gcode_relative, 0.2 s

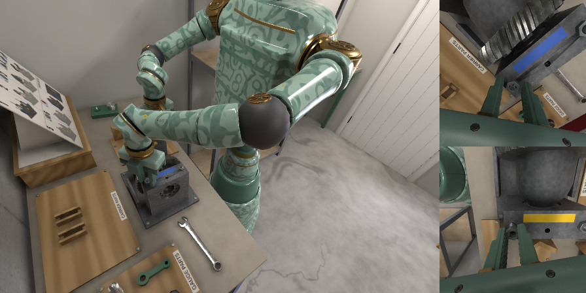R 387 -85 1000, 0 1 -100, 97 23 0, 16. L 499 86 988, 0 -1 -100, -60 80 0, 27. Base. Camera 588 489 1501, -48 -55 -68, -81 57 11

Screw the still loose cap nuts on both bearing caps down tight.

T1 G91 G1 X0.2 Y-0.1 Z-2.5 A0.0 B0.0 C0.0 S0.0
